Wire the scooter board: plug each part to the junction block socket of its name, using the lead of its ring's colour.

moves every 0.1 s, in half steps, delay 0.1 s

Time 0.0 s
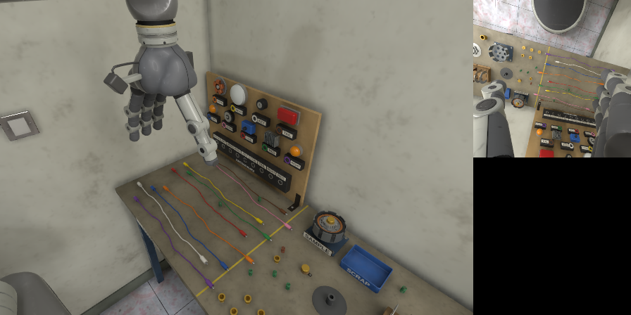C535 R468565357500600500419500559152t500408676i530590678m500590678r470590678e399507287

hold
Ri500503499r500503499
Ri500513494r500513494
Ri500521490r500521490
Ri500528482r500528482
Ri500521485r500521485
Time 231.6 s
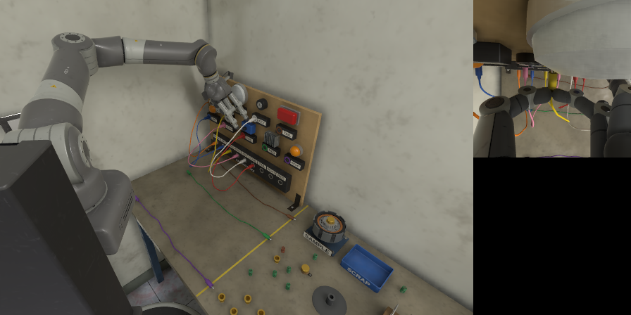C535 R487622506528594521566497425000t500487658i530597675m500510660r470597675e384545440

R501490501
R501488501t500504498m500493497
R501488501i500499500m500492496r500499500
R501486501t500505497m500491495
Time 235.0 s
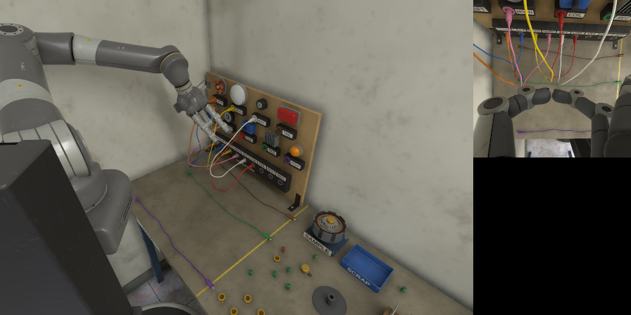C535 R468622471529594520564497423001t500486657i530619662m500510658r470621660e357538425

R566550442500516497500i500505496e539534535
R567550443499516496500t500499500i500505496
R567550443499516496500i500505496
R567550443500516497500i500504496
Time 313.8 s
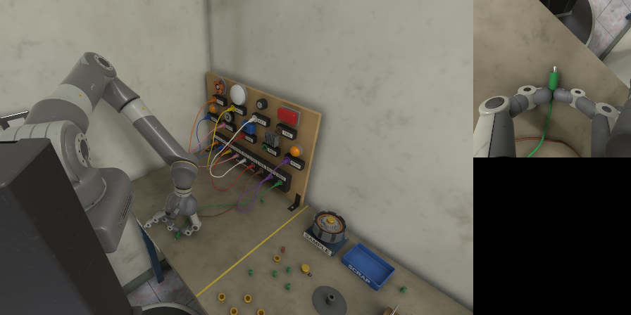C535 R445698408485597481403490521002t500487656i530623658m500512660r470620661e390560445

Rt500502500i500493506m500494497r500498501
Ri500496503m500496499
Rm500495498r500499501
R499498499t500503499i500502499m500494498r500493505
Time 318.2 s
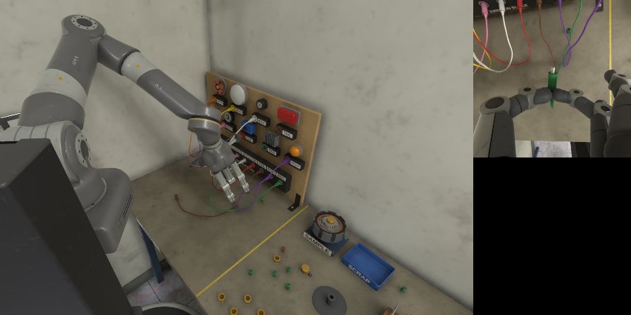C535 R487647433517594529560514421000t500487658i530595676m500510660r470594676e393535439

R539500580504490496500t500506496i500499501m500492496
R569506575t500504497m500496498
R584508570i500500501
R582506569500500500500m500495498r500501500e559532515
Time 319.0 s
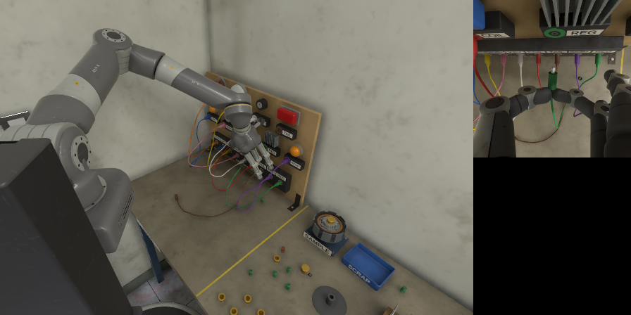C535 R513649462517593531564514424000t500487658i530595677m500510660r470595676e410544443

R515500514
R504500504t500505497m500492495r500499501
Rt500503498m500495497
Ri500501499r500501500
Rr500502499
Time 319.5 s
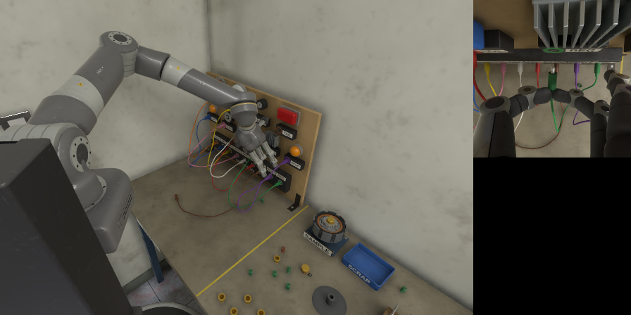C535 R516650465517593532563514424000t500487658i530595677m500510660r470595676e413546444

Ri500502499
R501498501
R509498508
R517496517501500499500
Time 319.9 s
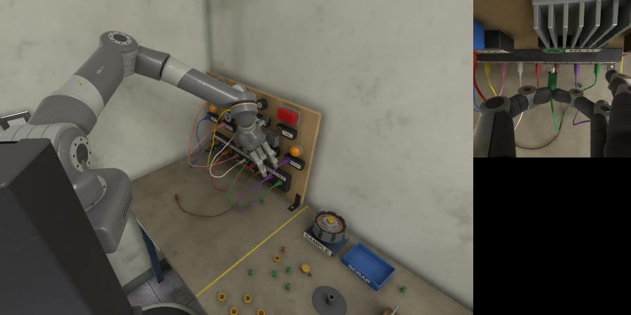C535 R516650465517593532563514424000t500487658i530597676m500510660r470597676e413546444

R517498517
R513498512
R509500508
R507500505
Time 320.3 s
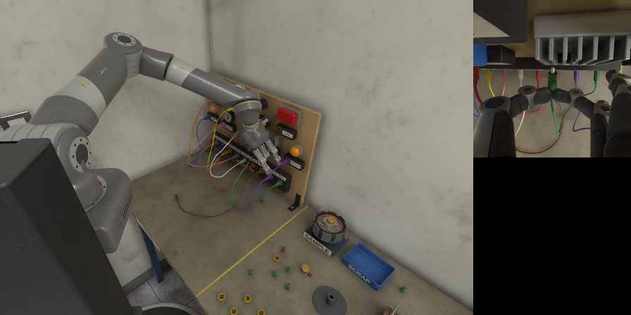C535 R520649468518593532564514424000t500487658i530597676m500510660r470597676e416546444

R505500503
hold
R500496500
R501492499
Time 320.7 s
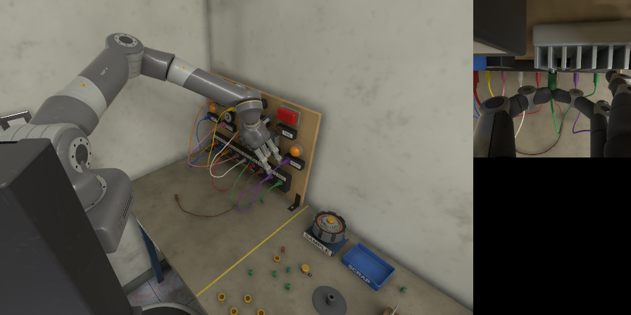C535 R521649469518593532564514424000t500487658i530597676m500510660r470597676e417547444

R503490500t500504498m500494497
R503488500i500499500m500493496
R504486502t500505497m500492495r500499500
R506488500t500506497i500498500m500491495
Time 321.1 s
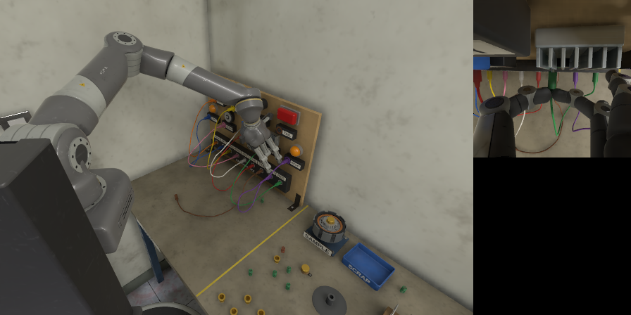C535 R521647468518593532564514424000t500487658i530596676m500510660r470597676e417546444

R508492503t500507496m500489494r500498501
R511496506m500488493
R511496509
R513496512
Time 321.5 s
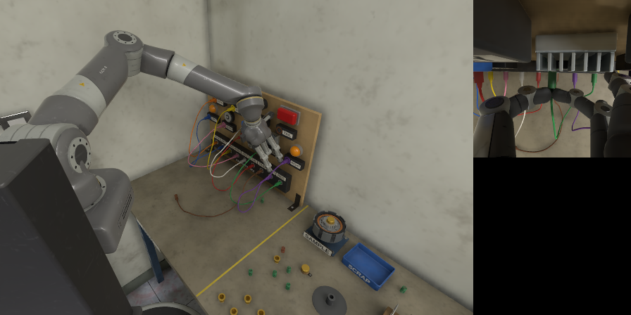C535 R521646469518593532564514424000t500487658i530595676m500510660r470595676e418545443

R515498511i500500501
R518498514
R519498515
R522498516
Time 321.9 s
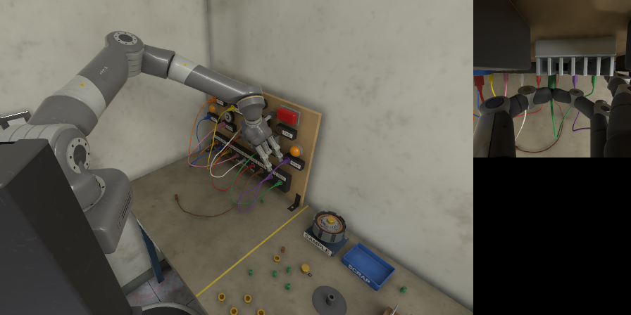C535 R522646469517593531562514423000t500487658i530595676m500510660r470595677e418546443

R523498517
hold
hold
hold
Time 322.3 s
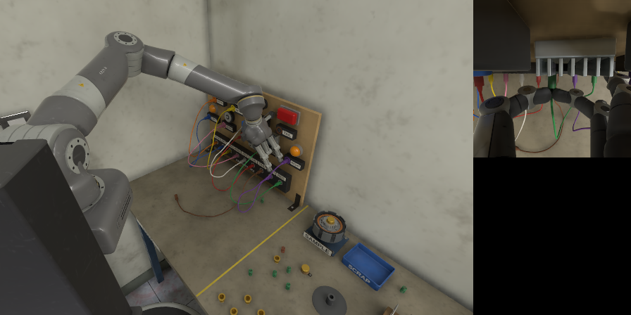C535 R522646469518593531562514423000t500487658i530595677m500510660r470595677e419546443

hold
R515498511t500504498m500494497
R505496503t500501500m500499500
R488494489t500498500m500501500
R465490472t500497500m500503500
R436486455t500495500m500505500e442480498
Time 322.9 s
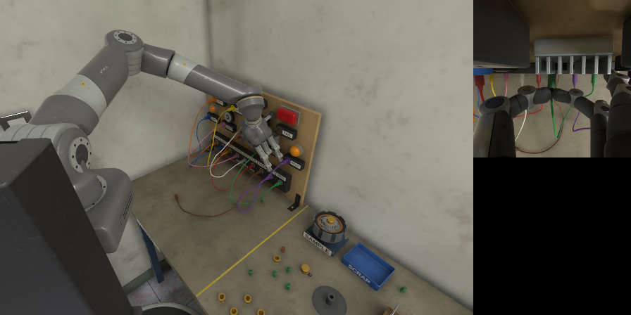C535 R521646469518593532562515423000t500486658i530594677m500510660r470595677e417544443

R418482450t500497500i500513493m500505500r500512494
R408486448t500498500i500517491r500517491
R405486447t500501500i500519489m500499500r500517490
R406488445i500516489r500516489
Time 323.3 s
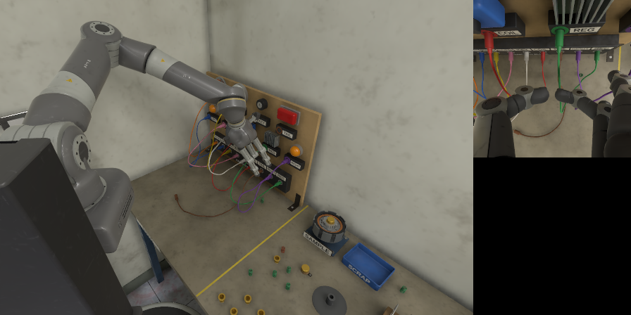C535 R502642456519593533563514424009t500483658i530607670m500515660r470607671e397536440

R407490443i500512491r500514490
R412492455494506502500i500510491r500512491e414482472
R418494471489514502500
R434502492484522503500i500503497r500503497
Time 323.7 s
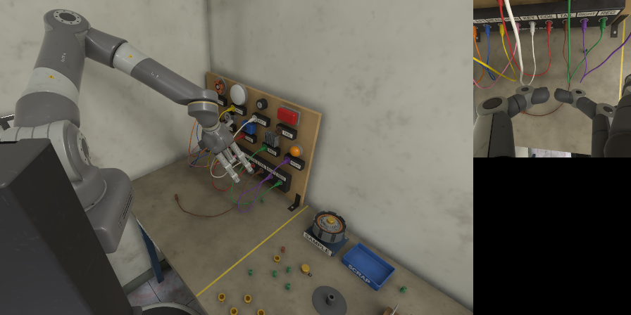C535 R485640446519593531562513423006t500484658i530622660m500513660r470621660e384532436

R451508506484530506500i500505496
R467510514484534506500i500505496r500502498
R474510515486534505500i500505496r500504496
R476510516487532506500
